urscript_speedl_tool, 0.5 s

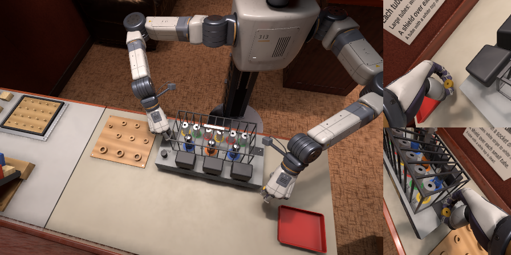R -137 769 396, 9 100 3, 35 0 -94, 18, tips 15 29 124, 24 61 125, 7 63 125, -10 43 56, -22 42 50. L 245 763 148, 0 100 0, 53 0 85, 19, tips 15 -31 124, 24 -64 126, 6 -66 125, -10 -40 60, -21 -39 54. Base. Camera 854, -4 88 47, 100 4 0

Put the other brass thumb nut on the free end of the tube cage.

speedl(in_tool([-0.001, 0.001, 0.001, -0.06, 0.00, 0.65]), a=5) # right
rq_move(246) # right
set_thumb([0.000, 0.000, 0.000]) # right
set_index([0.000, 0.002, 0.000]) # right
set_middle([0.000, 0.000, 0.000]) # right
set_ring([0.000, 0.000, 0.000]) # right
set_little([0.000, 0.000, 0.000]) # right
speedl(in_tool([0.093, 0.188, -0.040, 0.00, 0.00, -1.07]), a=5) # left
rq_move(244) # left
set_thumb([0.000, 0.000, 0.000]) # left
set_index([0.000, 0.000, 0.000]) # left
set_middle([0.000, 0.000, 0.000]) # left
set_ring([-0.001, -0.003, -0.005]) # left
set_little([-0.001, -0.002, -0.002]) # left
set_base([0.000, 0.000, 0.000])
